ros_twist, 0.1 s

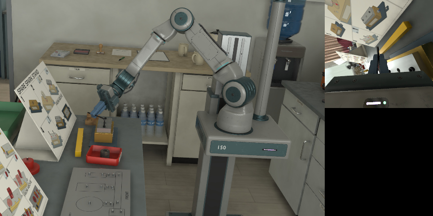R 67 -587 106, 69 -53 -50, -40 30 -87, 4. Base. Camera 1677 -465 734, -94 9 -34, 6 99 9

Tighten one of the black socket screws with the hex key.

twist: {linear: {x: 0.009, y: -0.001, z: -0.003}, angular: {x: 0.53, y: 0.67, z: -0.01}}
gripper: {position: 0.000}
cmd_vel: {linear: {x: 0.000, y: 0.000}, angular: {z: 0.00}}
